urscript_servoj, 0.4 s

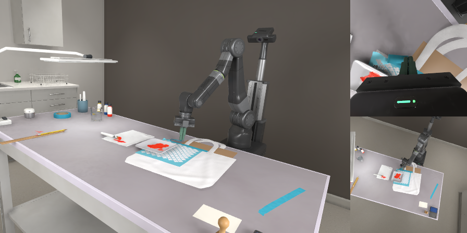R joints 20 28 107 -4 43 -62, 402 -207 29, 2 -6 -100, -70 72 -6, 2. Torso joints 453. Camera 1458 490 450, -79 -57 -23, -59 80 7
servoj([0.3542, 0.4881, 1.8595, -0.0701, 0.7514, -1.0753])
rq_move(251)
set_torso([0.453])

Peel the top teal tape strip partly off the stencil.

servoj([0.3076, 0.4616, 1.9171, -0.1175, 0.7049, -0.9746])
rq_move(255)
